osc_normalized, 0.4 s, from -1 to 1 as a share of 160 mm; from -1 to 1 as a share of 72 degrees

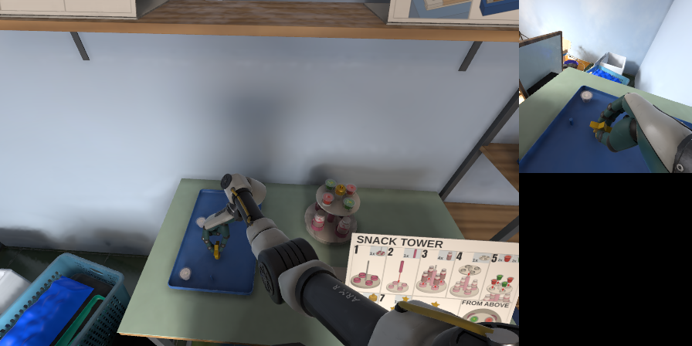R 514 -44 60, -38 18 -91, 43 90 0, 9, tips 15 33 124, 24 56 125, 6 58 125, -10 40 65, -21 39 59. Base. Head -20 43. Camera 82 -31 781, 68 -25 -69, -34 -94 0

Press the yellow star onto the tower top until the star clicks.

[0.001, -0.015, 0.282, 0.000, 0.001, -0.042, 1.00, 0.003, 0.020, -0.006, -0.002, -0.018, -0.004, 0.000, -0.012, -0.003, 0.000, 0.000, -0.016, 0.004, 0.007, -0.016, 0.000, 0.000, 0.000, 0.000, 0.000]
